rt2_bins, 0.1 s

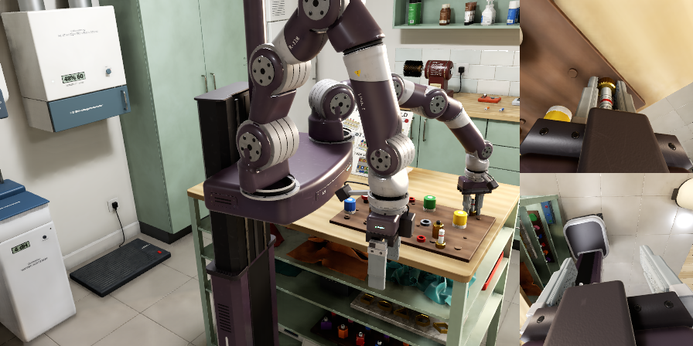R 330 -248 269, 0 0 -100, 0 -100 0, 94. L 424 560 27, 1 0 -100, 88 47 1, 26. Base. Camera 502 -982 759, -47 80 -37, 87 48 -6

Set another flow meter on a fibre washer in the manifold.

0 128 128 128 128 128 128 0 128 128 131 128 128 128 255 128 128 128
